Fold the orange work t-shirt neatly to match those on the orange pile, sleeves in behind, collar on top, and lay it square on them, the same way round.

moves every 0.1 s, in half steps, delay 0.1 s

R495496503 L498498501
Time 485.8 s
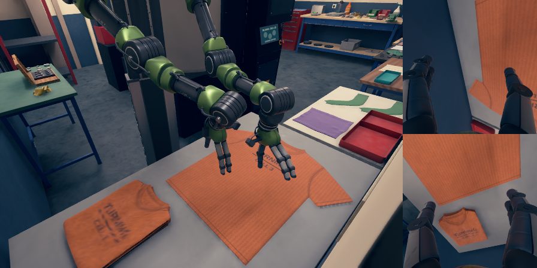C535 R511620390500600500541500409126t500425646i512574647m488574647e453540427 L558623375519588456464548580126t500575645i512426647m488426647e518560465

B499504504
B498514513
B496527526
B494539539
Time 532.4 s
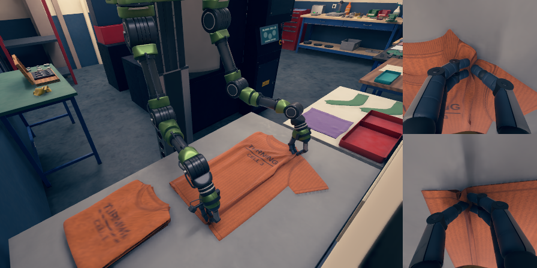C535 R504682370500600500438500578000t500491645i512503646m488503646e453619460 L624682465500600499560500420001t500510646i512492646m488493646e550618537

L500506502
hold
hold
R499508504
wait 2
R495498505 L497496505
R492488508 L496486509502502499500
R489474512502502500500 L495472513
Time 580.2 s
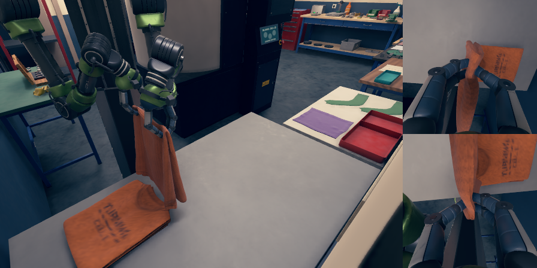C535 R439588421506599492423500436003t500489645i512508646m488509646e366592444 L470588384511598487424500435002t500512645i512493646m488493646e457594461

hold
hold
hold
hold
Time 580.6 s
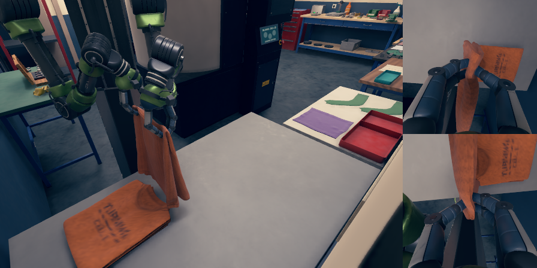C535 R439588421506599492423500436003t500489645i512508646m488509646e366592444 L470588384511598486424500435002t500512645i512493646m488493646e457594461

hold
hold
hold
hold
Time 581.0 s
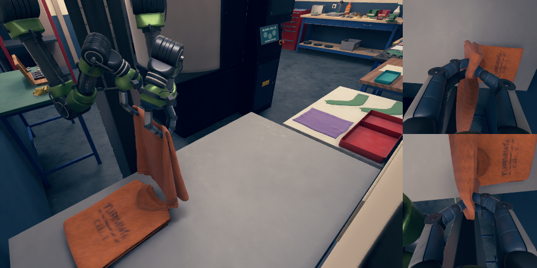C535 R439588421506599492423500436003t500489645i512508646m488509646e366592444 L470588384511598487424500435002t500512645i512493646m488493646e457594461

hold
hold
hold
hold
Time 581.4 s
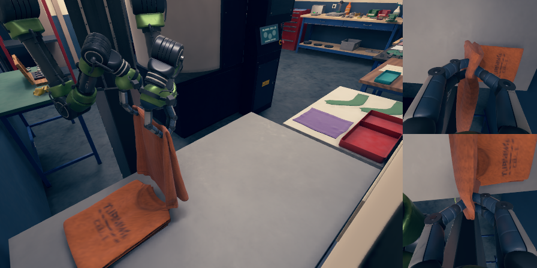C535 R439588421506599492423500436003t500489645i512508646m488509646e366592444 L470588384511598486424500435002t500512645i512493646m488493646e457594461

hold
hold
hold
hold
hold
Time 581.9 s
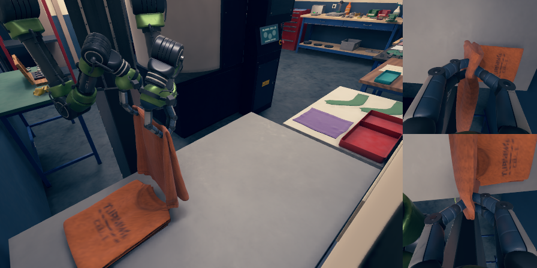C535 R439588421506599492423500436003t500489645i512508646m488509646e366592444 L470588384511598486424500435002t500512645i512493646m488493646e457594461

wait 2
R497508503e500508500 L497508503e500508500
R497522503e500524500 L497522503e500524500
R497540503e500540500 L497538503e500540498
R498544501e502548499 L498544501e501548496
R498538501e502540499 L498538501e501540496
